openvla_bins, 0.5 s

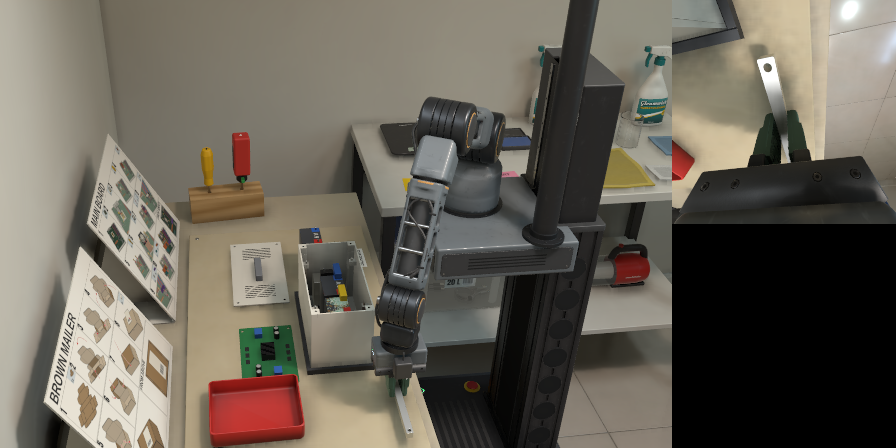R 115 307 1558, -1 86 52, 99 -6 13, 12. Base. Camera 1920, 2 -85 -52

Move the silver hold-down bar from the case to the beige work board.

128 142 136 128 128 128 1 128 128 128
